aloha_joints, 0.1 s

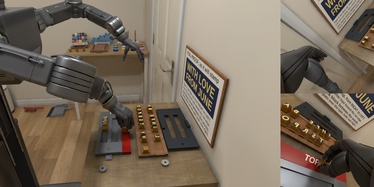R joints 84 29 -121 114 33 -77 119, 469 -96 47, 0 0 -100, 97 -25 0, 15, tips 13 26 104, 20 53 105, 5 52 106, -8 34 51, -18 33 46. L joints 113 66 -122 113 70 -45 42, 529 264 212, 0 0 -100, -97 26 0, 81, tips 13 10 103, 18 -89 104, 3 -90 105, -11 -90 102, -24 -88 86. Torso joints 856. Base. Camera 462 -766 555, 9 88 -47, 99 -11 0
[1.967, 1.144, -2.133, 1.978, 1.214, -0.792, 0.736, 1.00, 0.013, 0.010, 0.103, 0.018, -0.089, 0.104, 0.003, -0.090, 0.105, -0.011, -0.090, 0.102, -0.024, -0.088, 0.086, 1.465, 0.506, -2.113, 1.984, 0.568, -1.336, 2.085, 0.18, 0.013, 0.026, 0.104, 0.020, 0.053, 0.105, 0.005, 0.052, 0.106, -0.008, 0.034, 0.051, -0.018, 0.033, 0.046, 0.856, 0.000, 0.000, 0.000]

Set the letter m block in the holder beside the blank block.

[1.967, 1.145, -2.133, 1.979, 1.213, -0.792, 0.737, 1.00, 0.013, 0.010, 0.103, 0.018, -0.089, 0.104, 0.003, -0.090, 0.105, -0.011, -0.090, 0.102, -0.024, -0.088, 0.086, 1.532, 0.519, -2.130, 2.069, 0.601, -1.355, 2.093, 0.00, 0.015, 0.046, 0.097, 0.019, 0.043, 0.102, 0.004, 0.042, 0.101, -0.008, 0.034, 0.049, -0.018, 0.033, 0.044, 0.856, 0.000, 0.000, 0.000]
